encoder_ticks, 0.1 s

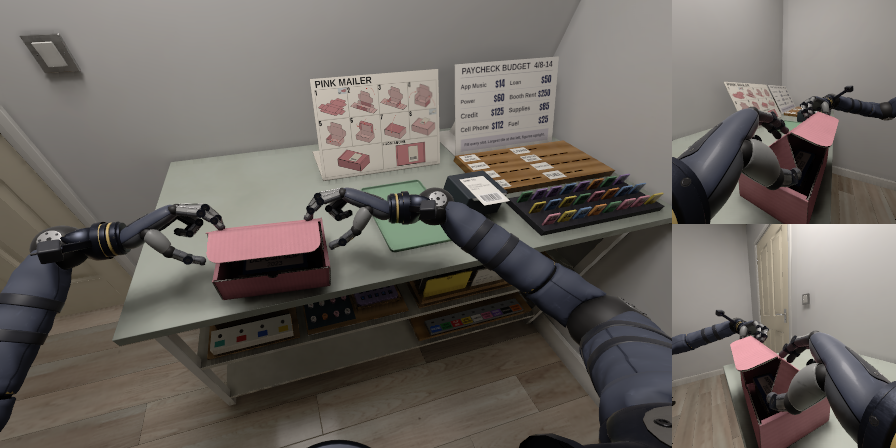R joints 37 45 -41 101 125 -43 -27, 508 -67 940, -18 81 -55, 66 52 54, 57, tips 15 11 124, 24 83 126, 6 83 125, -10 40 66, -21 39 59. L joints 31 40 -19 89 122 -69 -29, 517 153 940, -25 -80 -55, -62 57 -54, 57, tips 15 -11 125, 24 -83 125, 6 -83 125, -10 -40 66, -21 -39 59. Torso joints 615. Base. Head -12 45. Camera 131 -16 1330, 70 -14 -70, -20 -98 0
2472,2564,1586,3193,3467,1562,1746,57,15,11,124,24,83,126,6,83,125,-10,40,66,-21,39,59,2397,2504,1830,3065,3432,1269,1717,57,15,-11,125,24,-83,125,6,-83,125,-10,-40,66,-21,-39,59,615,0,0,2048,1917,2556

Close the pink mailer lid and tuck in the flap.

2514,2591,1539,3205,3447,1576,1884,58,15,10,124,24,83,125,6,84,125,-10,40,65,-21,39,59,2425,2539,1785,3076,3426,1287,1831,59,15,-9,124,24,-84,126,6,-83,125,-10,-40,66,-21,-39,60,616,0,0,2048,1917,2556
